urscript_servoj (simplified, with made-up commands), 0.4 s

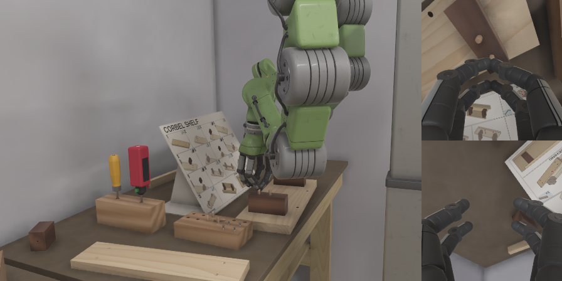R joints 40 -4 44 79 123 143 34, 420 -483 161, 11 -9 -99, 64 77 0, 58, tips 18 -37 147, 18 37 147, -18 37 147, -18 -37 146. L joints -55 -14 28 102 121 143 60, 290 -79 100, 9 -5 -99, 47 88 0, 0, tips 18 3 144, 18 -7 146, -18 -7 147, -18 5 147. Torso joints 782. Base. Camera -111 932 420, 46 -87 -17, -89 -46 -4
right: servoj([0.6973, -0.0697, 0.7688, 1.3716, 2.1549, 2.5003, 0.5856])
right: rq_move(138)
right: set_thumb([0.018, -0.037, 0.147])
right: set_index([0.018, 0.037, 0.147])
right: set_middle([-0.018, 0.037, 0.147])
right: set_ring([-0.018, -0.037, 0.146])
left: servoj([-0.9552, -0.2480, 0.4857, 1.7804, 2.1182, 2.4892, 1.0472])
left: rq_move(255)
left: set_thumb([0.018, 0.003, 0.144])
left: set_index([0.018, -0.007, 0.146])
left: set_middle([-0.018, -0.007, 0.147])
left: set_ring([-0.018, 0.005, 0.147])
set_torso([0.782])
set_base([0.000, 0.000, 0.0000])

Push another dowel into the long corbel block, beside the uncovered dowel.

right: servoj([0.6970, -0.0745, 0.7770, 1.3727, 2.1490, 2.5076, 0.5801])
right: rq_move(139)
right: set_thumb([0.018, -0.036, 0.147])
right: set_index([0.018, 0.036, 0.146])
right: set_middle([-0.018, 0.037, 0.146])
right: set_ring([-0.018, -0.036, 0.147])
left: servoj([-0.9553, -0.2933, 0.5951, 1.7756, 2.0111, 2.6179, 0.9423])
left: set_thumb([0.018, 0.008, 0.145])
left: set_index([0.018, -0.011, 0.147])
left: set_middle([-0.018, -0.010, 0.147])
left: set_ring([-0.018, 0.009, 0.147])
set_base([0.000, 0.000, 0.0001])
